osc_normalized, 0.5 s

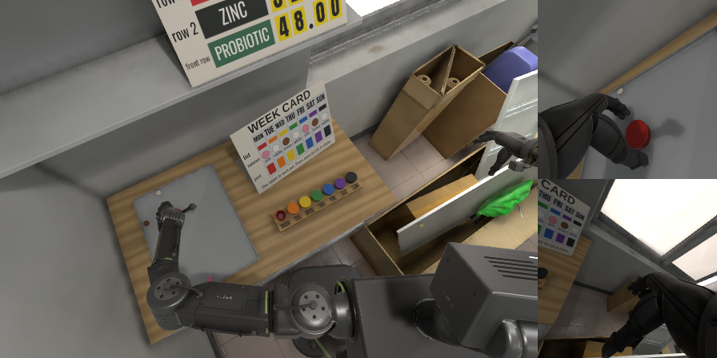R 420 -313 372, 0 0 -100, 100 0 0, 81, tips 13 -10 103, 18 89 104, 3 90 105, -11 90 102, -24 88 86. L 414 659 35, 0 -1 -100, -72 -70 1, 64, tips 13 -1 105, 20 -77 105, 6 -78 105, -8 -34 55, -18 -33 50. Base. Camera 122 282 1009, 39 0 -92, -6 -100 -3

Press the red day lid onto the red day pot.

[0.000, 0.000, 0.000, 0.000, 0.000, 0.000, -1.00, 0.000, 0.000, 0.000, 0.000, 0.000, 0.000, 0.000, 0.000, 0.000, 0.000, 0.000, 0.000, 0.000, 0.000, 0.000, -0.001, 0.002, -0.002, 0.000, 0.000, 0.000, -0.59, 0.000, 0.000, 0.000, 0.000, 0.000, 0.000, 0.000, 0.000, 0.000, 0.000, 0.000, 0.000, 0.000, 0.000, 0.000, 0.000, 0.000, 0.000]
